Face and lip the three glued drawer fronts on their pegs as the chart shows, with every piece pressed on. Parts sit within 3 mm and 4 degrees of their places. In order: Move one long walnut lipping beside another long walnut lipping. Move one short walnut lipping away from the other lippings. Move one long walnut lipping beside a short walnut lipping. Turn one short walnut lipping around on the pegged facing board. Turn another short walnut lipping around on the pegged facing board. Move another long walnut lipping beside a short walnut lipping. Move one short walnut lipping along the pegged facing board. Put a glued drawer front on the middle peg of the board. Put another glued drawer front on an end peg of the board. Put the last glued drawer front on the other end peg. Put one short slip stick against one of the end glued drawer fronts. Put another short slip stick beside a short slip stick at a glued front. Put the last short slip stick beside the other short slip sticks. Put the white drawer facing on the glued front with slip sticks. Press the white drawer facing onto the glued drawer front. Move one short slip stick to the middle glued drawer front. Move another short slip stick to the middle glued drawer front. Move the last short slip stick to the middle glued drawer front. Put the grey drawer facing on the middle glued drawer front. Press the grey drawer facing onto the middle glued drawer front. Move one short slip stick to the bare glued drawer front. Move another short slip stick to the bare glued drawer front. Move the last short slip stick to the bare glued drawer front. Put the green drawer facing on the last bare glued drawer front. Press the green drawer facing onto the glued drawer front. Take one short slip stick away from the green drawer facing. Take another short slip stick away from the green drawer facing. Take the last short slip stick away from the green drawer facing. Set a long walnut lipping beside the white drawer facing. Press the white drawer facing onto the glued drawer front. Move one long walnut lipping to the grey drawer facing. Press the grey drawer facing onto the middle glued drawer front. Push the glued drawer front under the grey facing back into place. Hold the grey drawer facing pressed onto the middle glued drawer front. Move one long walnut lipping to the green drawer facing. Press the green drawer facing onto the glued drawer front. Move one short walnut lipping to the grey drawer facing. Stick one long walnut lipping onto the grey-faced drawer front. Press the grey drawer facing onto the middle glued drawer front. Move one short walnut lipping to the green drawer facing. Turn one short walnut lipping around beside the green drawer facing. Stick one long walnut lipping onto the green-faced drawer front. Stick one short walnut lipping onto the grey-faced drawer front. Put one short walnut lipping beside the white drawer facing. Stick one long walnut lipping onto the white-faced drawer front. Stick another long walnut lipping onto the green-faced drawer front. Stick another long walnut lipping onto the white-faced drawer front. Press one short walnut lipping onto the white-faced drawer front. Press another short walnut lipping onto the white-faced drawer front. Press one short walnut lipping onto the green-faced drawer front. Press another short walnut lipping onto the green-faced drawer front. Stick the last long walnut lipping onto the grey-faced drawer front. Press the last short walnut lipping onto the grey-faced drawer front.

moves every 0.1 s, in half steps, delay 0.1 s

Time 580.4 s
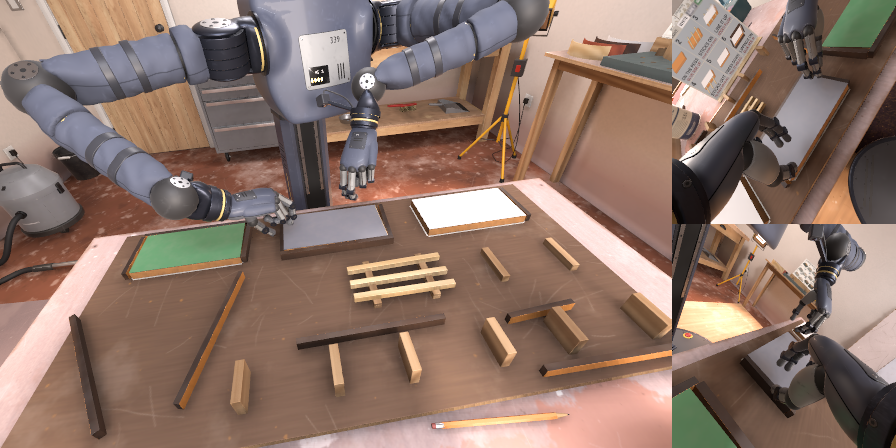C539 R462603379526595516582470548030t515525625i524569625m506570626r490540566l479539559e368529388 L510594401503599510529490595031t515476624i524430625m506430625r490460566l479461560e592517430

R508500498486502522500 L598474495496488502500
R530496488490514516500 L600478496497490499500
R555492476494526510500 L601480497496490500500
R571490468498534505500 L601484506496488502500e552482606
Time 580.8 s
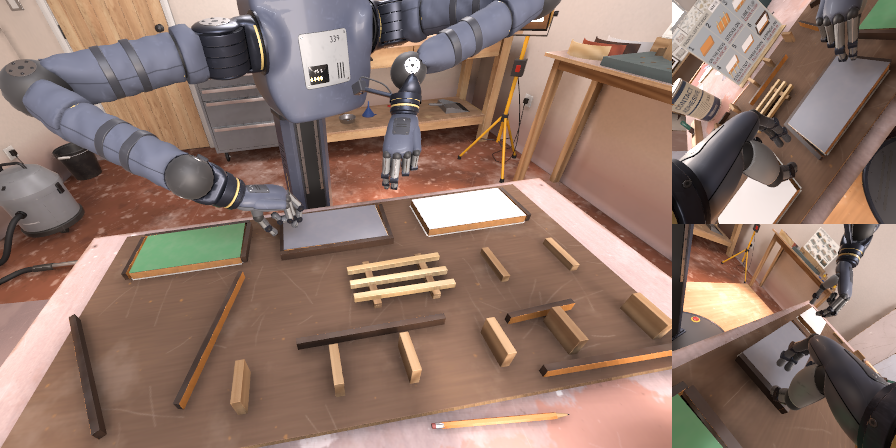C539 R467602376515599506590484541031t515524625i524569625m506570626r490540566l479539559e371529384 L532588400501600507521493597031t515476624i524430625m506430625r490460566l479461560e607512451

R578488464499536503500 L600484518496488502500
R577488462500538500500 L597484526496488500500
R577490462500540500500e550492451 L596488533496488500500
R579490461500540500500 L595492536496488500500
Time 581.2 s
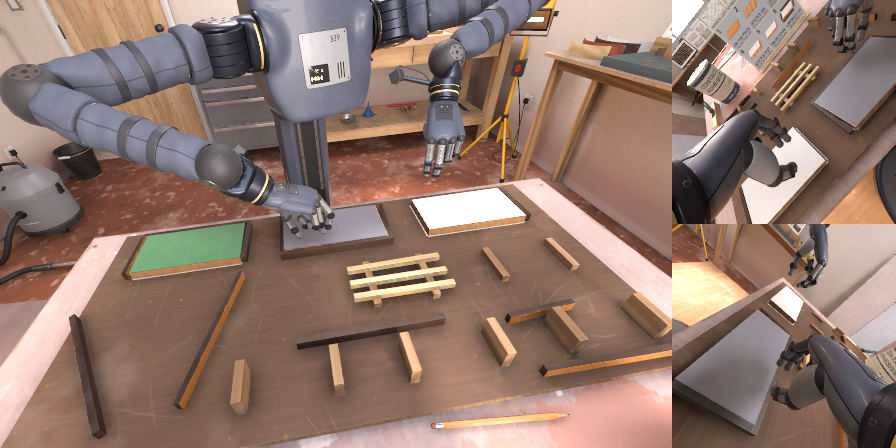C539 R482600369514599503597485518031t515524625i524569625m506570626r490540566l479539559e378530376 L550585404500600504513496599031t515476624i524430625m506430625r490460566l479461560e614511470

R579492461498540501500 L595494536497488499500
R577494462498540501500 L594498534497490499500
R579496461499540498500 L590500534496490500500
R579500461499540498500 L574500528497490499500
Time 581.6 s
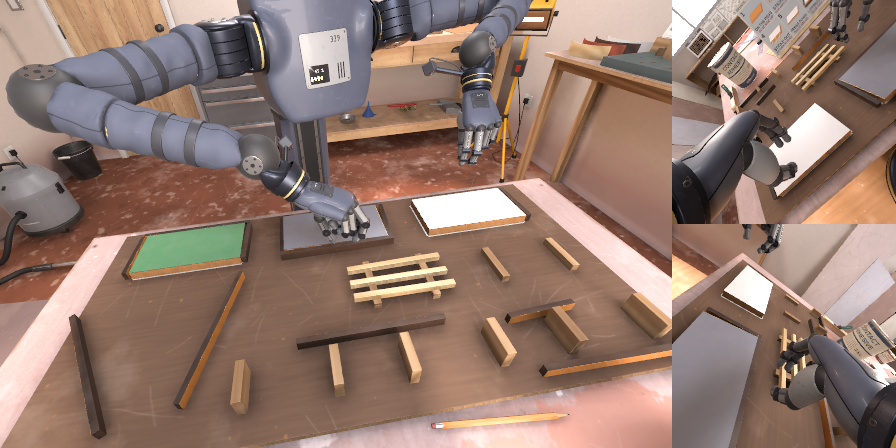C539 R500597361514599498598486489031t515524625i524569625m506570626r490540566l479539559e391529366 L571583412500600501505499600031t515476624i524430625m506430625r490460566l479461560e617516498

R578500460500540500500 L553500521498494501500
R577502458500540500500 L527502509
R578502460498540501500 L510504502
R578502460498540501500
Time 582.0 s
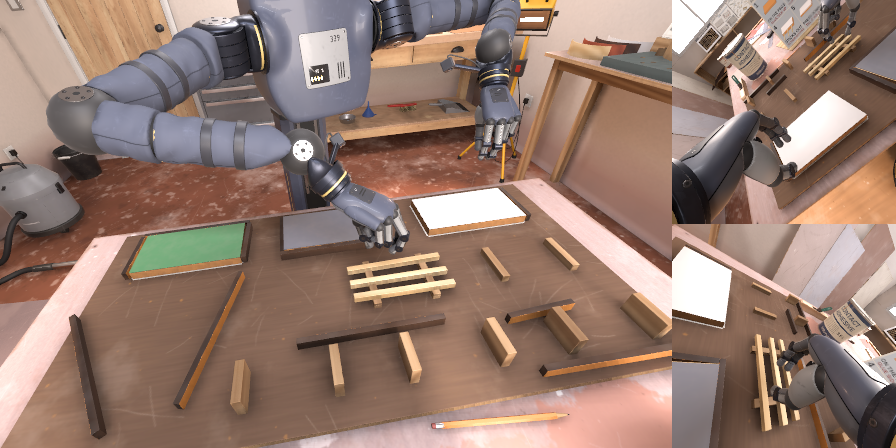C539 R519597351513599494590486458031t515524625i524569625m506570626r490540566l479539559e412537357 L581583415499600499501501600031t515476624i524430625m506430625r490460566l479461560e614521513

R578502460498540501500e595518480
R578504460500540500500e602512486
R578504460500540500500
R579508461499540503500
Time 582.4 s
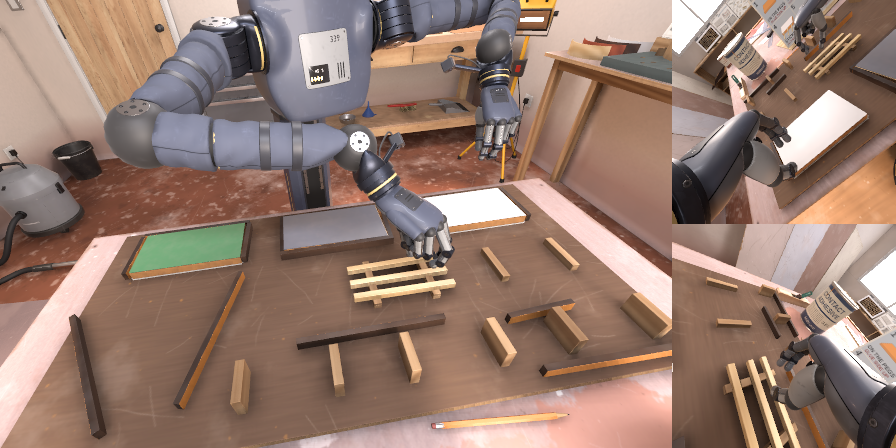C539 R535596344512599491576486437031t515524625i524569625m506570626r490540566l479539559e428540354 L581583415499600499501501600031t515476624i524430625m506430625r490460566l479461560e614521512

R579510461499540503500
R576512461498540501500
R576514461500540500500e609506523
R578514460500540500500
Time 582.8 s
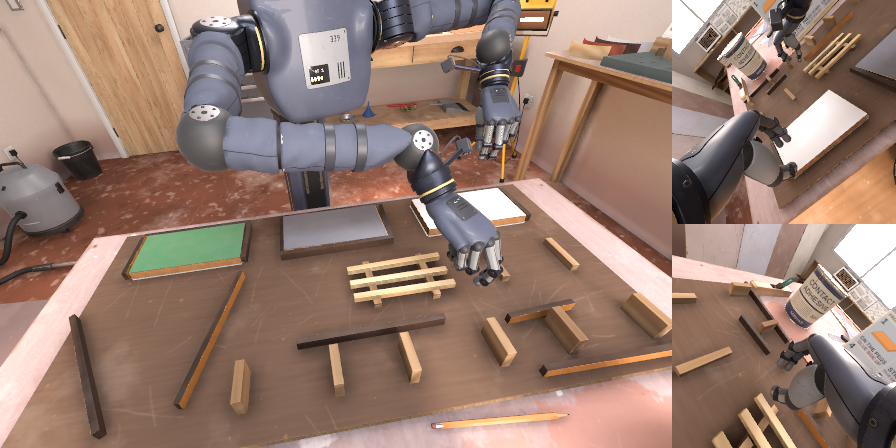C539 R552598335508599488555486418031t515524625i524569625m506570626r490540566l479539559e451543355 L581583415499600499501501600031t515476624i524430625m506430625r490460566l479461560e614521512

R578514460499540503500
R572516465499538503500
R567514468498534501500
R546526475498524501500
